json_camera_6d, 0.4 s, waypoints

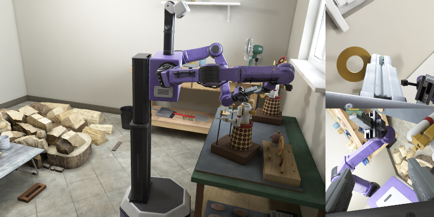R 507 -126 1361, -17 14 98, -34 92 -19, 82. L 569 -118 1590, 72 -29 -63, -67 -53 -53, 5. Base. Camera 750, 3 -94 -34
{"right": {"position": [0.507, -0.126, 1.361], "rotation": [0.925, 0.365, 0.109, -0.341, 0.921, -0.189], "gripper": 0.082}, "left": {"position": [0.569, -0.118, 1.590], "rotation": [0.183, -0.800, 0.571, -0.668, -0.527, -0.525], "gripper": 0.005}, "base": [0.000, 0.000, 0.000]}

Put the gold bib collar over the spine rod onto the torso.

{"right": {"position": [0.582, -0.150, 1.441], "rotation": [0.926, 0.365, 0.099, -0.344, 0.922, -0.181], "gripper": 0.082}, "left": {"position": [0.534, -0.150, 1.546], "rotation": [0.217, -0.731, 0.647, -0.921, -0.374, -0.113], "gripper": 0.000}, "base": [0.000, 0.000, 0.000]}
